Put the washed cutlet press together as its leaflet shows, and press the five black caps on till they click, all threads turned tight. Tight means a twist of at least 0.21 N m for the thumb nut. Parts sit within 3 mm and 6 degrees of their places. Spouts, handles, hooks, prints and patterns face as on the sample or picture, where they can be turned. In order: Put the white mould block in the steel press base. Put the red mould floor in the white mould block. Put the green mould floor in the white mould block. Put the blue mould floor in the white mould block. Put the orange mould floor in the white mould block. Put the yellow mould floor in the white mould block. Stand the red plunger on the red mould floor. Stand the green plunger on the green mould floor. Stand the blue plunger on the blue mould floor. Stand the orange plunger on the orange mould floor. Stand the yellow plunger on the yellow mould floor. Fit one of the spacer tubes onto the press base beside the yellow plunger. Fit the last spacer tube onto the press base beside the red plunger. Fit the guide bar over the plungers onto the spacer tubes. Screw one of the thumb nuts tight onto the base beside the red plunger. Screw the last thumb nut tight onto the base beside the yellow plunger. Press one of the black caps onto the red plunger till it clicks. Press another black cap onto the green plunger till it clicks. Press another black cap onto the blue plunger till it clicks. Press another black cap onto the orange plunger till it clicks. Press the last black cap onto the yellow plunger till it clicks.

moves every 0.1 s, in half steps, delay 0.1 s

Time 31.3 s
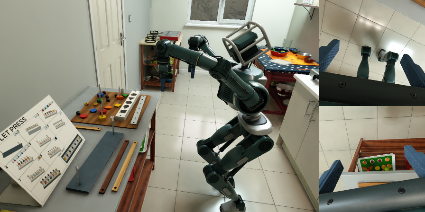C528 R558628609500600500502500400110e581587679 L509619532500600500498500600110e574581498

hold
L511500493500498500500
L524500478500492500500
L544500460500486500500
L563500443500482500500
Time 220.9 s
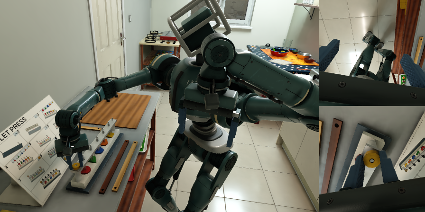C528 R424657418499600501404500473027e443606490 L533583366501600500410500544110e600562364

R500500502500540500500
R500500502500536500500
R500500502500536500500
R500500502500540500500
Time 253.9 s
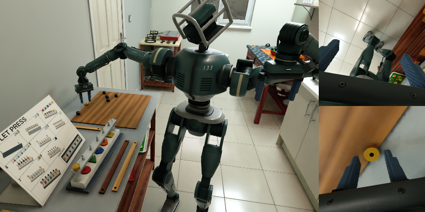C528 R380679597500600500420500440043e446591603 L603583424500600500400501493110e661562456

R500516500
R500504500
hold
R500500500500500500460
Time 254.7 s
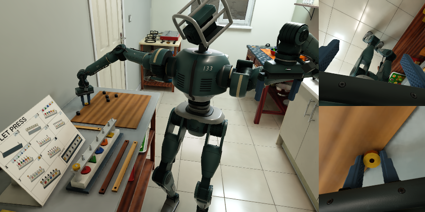C528 R380683597500600500421500439028e446592602 L603583424500600500400500493110e661562456

hold
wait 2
R501482498500498500500
R506464494501494498500
R520450475500486500500
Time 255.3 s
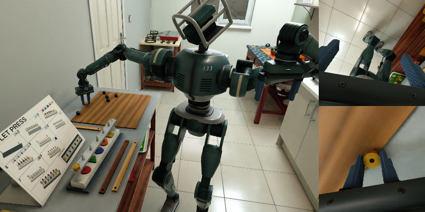C528 R381679596500600500422500437028e447590604 L603583424501600500400501493110e661562456

R535446451500476500500
R548450432500472500500
R554460425498472499500e525478520
R556470421499470497500e519486515
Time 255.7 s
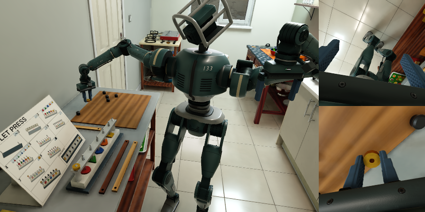C528 R390668583500600500436500423028e454584609 L603583424501600500400501493110e661562456

R557474419498470499500e513488509
R558476418498472499500e507490504
R560476419498472499500e504496502
R558478418500470500500e496496495
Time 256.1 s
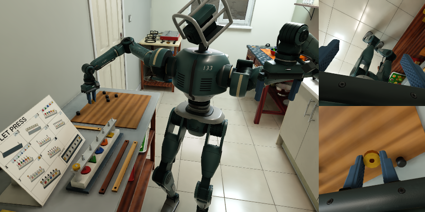C528 R402663565500600500454500411028e456581611 L603583424501600500400501493110e661562456

R558480418501470498500e490500493
R560480419499470497500
R560478419498470499500
R560478419500470500500
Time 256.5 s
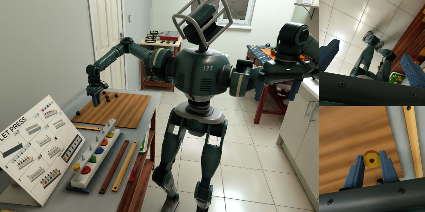C528 R415658547500600500476500403028e453582608 L603583424501600500400501493110e661562456

R558478418500472500500
R557478419499472497500
R559478420499470497500
R559480420500470500500
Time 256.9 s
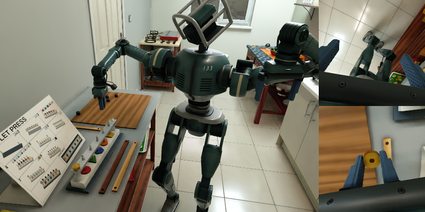C528 R427653530500600500498500400028e445584601 L603583424501600500400501493110e661562456

R558482418500470500500
R556486421498472499500
R549490429498476499500
R536500449500482500500
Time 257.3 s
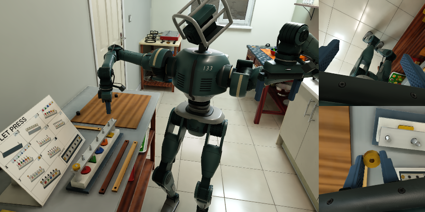C528 R439650513500600500518500402028e435591587 L603583424501600500400501493110e661562456

R523510469500490500500
R510510485
hold
R500500500
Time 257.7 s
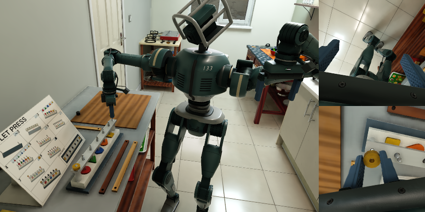C528 R442652508500600500523500403028e433593582 L603583424500600500400501493110e661562456

hold
hold
R500504500
R501508498502500501500
R501508498
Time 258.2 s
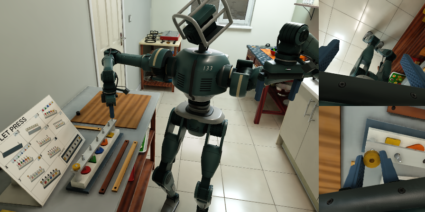C528 R442653508500600500523500403028e433593582 L603583424500600500400500493110e661562456

R500508500
R500510500
R500510500
R500510500
